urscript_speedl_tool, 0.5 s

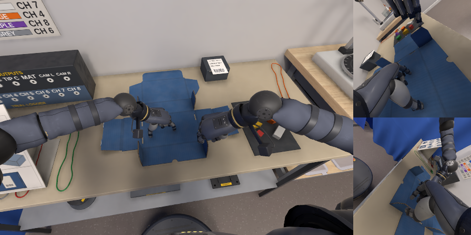R 106 514 280, -2 98 19, -99 0 -12, 13, tips 15 27 124, 16 67 126, 6 44 74, -10 40 66, -21 39 60. L -57 600 365, 0 100 1, -95 0 -30, 57, tips 15 2 125, 15 -96 126, 6 -44 74, -10 -40 66, -22 -39 60. Camera 616, 0 81 59, 100 0 0

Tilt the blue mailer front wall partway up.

speedl(in_tool([0.005, -0.003, 0.017, -0.01, -0.02, -0.04]), a=5) # right
rq_move(219) # right
set_thumb([0.000, 0.000, 0.000]) # right
set_index([0.000, 0.000, 0.000]) # right
set_middle([0.000, 0.000, 0.000]) # right
set_ring([0.000, 0.000, 0.000]) # right
set_little([0.000, 0.000, 0.000]) # right
speedl(in_tool([0.000, 0.000, 0.000, 0.00, 0.00, 0.00]), a=5) # left
rq_move(113) # left
set_thumb([-0.001, 0.002, 0.000]) # left
set_index([0.000, 0.000, 0.000]) # left
set_middle([0.000, 0.000, 0.000]) # left
set_ring([0.000, 0.000, 0.000]) # left
set_little([0.000, 0.000, 0.000]) # left
